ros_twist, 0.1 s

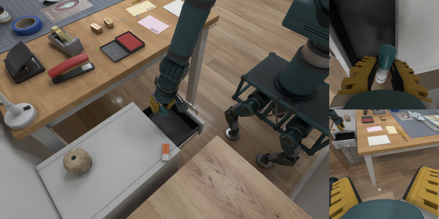R 536 -112 932, 24 85 -46, 97 -18 18, 87. L 287 659 675, 14 18 -97, 25 95 21, 22. Camera -29 908 1260, 42 -36 -83, -66 -75 -1

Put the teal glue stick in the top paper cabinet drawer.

right_twist: {linear: {x: 0.000, y: 0.001, z: 0.000}, angular: {x: 0.00, y: 0.00, z: 0.00}}
right_gripper: {position: 0.087}
left_twist: {linear: {x: 0.025, y: -0.052, z: -0.061}, angular: {x: -0.39, y: -0.31, z: 0.44}}
left_gripper: {position: 0.017}
